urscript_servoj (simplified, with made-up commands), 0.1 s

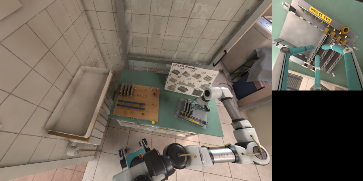R joints 95 114 -87 97 -91 91 119, 275 -650 81, -3 -2 -100, 72 69 -3, 29, tips 0 -20 199, 19 10 200, -19 10 200. Torso joints 244. Base. Camera 156 -37 991, 47 -18 -86, -36 -93 -1
servoj([1.6637, 1.9943, -1.5265, 1.6972, -1.5857, 1.5916, 2.0854])
rq_move(212)
set_thumb([0.000, -0.020, 0.199])
set_index([0.019, 0.010, 0.200])
set_middle([-0.019, 0.010, 0.200])
set_torso([0.244])
set_base([0.000, 0.000, 0.0000])

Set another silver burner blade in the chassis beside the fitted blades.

servoj([1.6611, 1.9564, -1.4370, 1.7196, -1.5739, 1.6777, 2.0528])
rq_move(209)
set_index([0.020, 0.011, 0.200])
set_middle([-0.019, 0.011, 0.200])
set_base([0.000, 0.000, 0.0002])
